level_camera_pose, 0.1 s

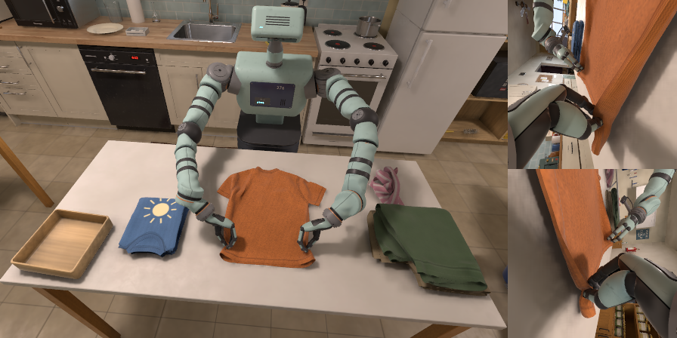R -71 769 438, 10 82 -56, 99 -12 -1, 0, tips 11 38 102, 16 47 105, 3 45 104. L 186 758 421, -15 82 -55, 99 12 -8, 0, tips 15 -39 102, 18 -49 105, 2 -41 102. Base. Camera 1610, 2 70 72, 100 -2 0
R482692359510582444599488499000t500500500i500500500m500500500 L546689355485582445599512492000t500500500i500500500m500500500 B500500500

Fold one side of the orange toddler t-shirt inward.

R483692360t503510497i501489496m501496499 L546688355485582445599513492000t502477486i498522489m501505497
